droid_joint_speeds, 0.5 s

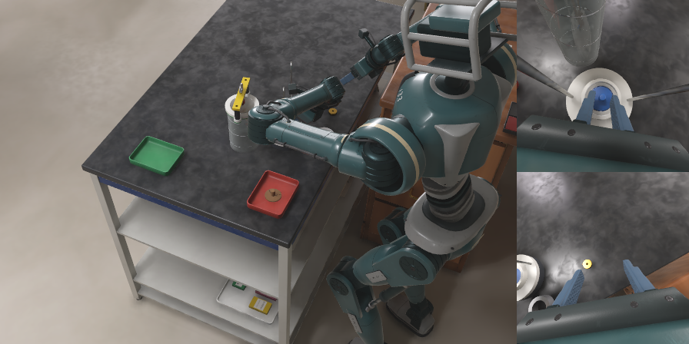R joints 91 59 -107 132 -138 70 84, 446 -207 109, 58 1 -81, 1 -100 0, 71. L joints 84 16 -106 104 -133 91 118, 482 53 64, 55 23 -80, 39 -92 0, 27. Torso joints 396. Base. Camera -422 1081 1415, 47 -46 -76, -72 -69 -3

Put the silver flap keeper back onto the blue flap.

[-0.14, -0.58, -0.01, 0.09, -0.16, 0.38, 0.49, 0.35, 0.24, 0.35, -0.02, 0.74, -0.01, -0.25, -0.50, 0.75, 0.001, 0.000, 0.000, 0.000]
